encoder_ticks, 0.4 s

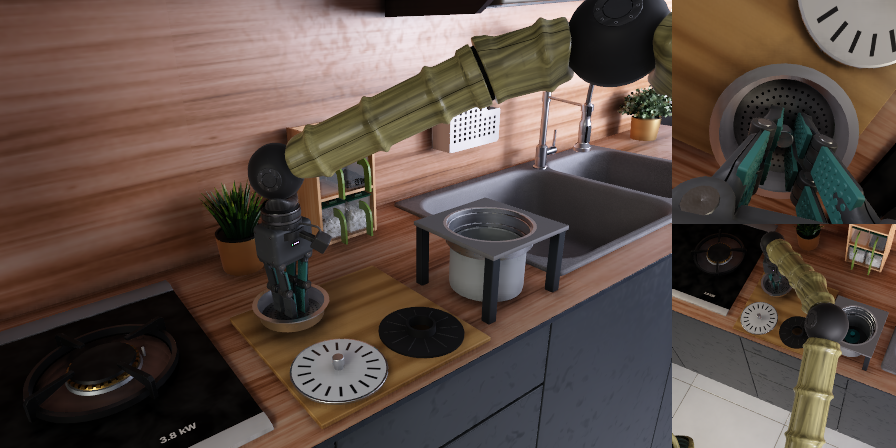R joints 112 8 41 61 -45 -66 36, 954 -43 48, 0 0 -100, 5 100 0, 14. Torso joints 639. Camera 370 449 507, 63 -67 -39, -74 -67 -6
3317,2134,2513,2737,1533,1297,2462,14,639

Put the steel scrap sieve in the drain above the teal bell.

3407,2209,2504,2853,1529,1290,2467,1,638
